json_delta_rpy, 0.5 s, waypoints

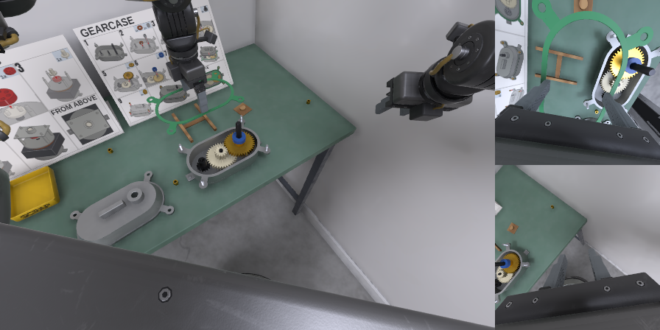R 531 -221 255, 50 5 -86, 10 -100 0, 41. L 587 254 162, 0 0 -100, -71 -71 -1, 99. Base. Head 11 57. Camera 119 13 595, 53 10 -84, 19 -98 0

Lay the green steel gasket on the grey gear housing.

{"right": {"position": {"x": -0.1, "y": -0.1, "z": 0.0}}, "left": {"position": {"x": -78.5, "y": -87.1, "z": -3.3}, "rotation": {"roll": 0.0, "pitch": 0.3, "yaw": -0.6}, "grip": 0.94}}
